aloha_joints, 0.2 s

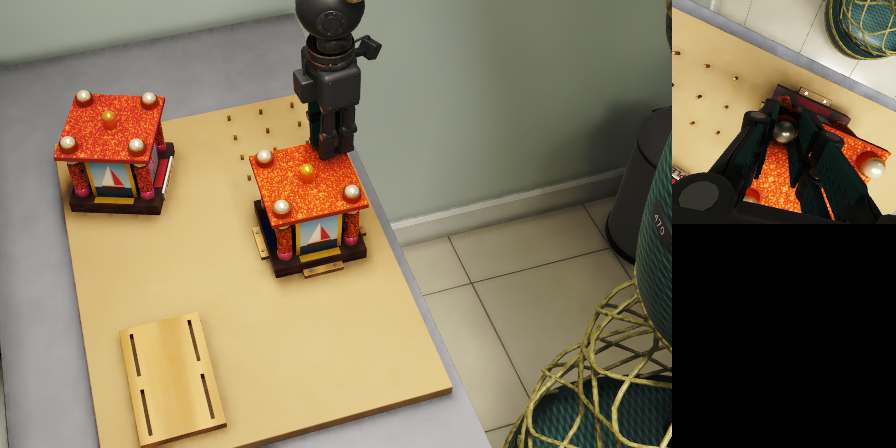R joints 156 1 -2 125 0 -32 159, 593 -245 160, -1 1 -100, -31 95 1, 21. Torso joints 594. Camera 691 693 1077, -7 -64 -76, -99 11 0
[2.725, 0.020, -0.042, 2.177, 0.007, -0.553, 2.772, 0.19, 0.594]

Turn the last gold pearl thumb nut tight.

[2.724, 0.001, -0.054, 2.176, 0.049, -0.555, 2.781, 0.10, 0.595]
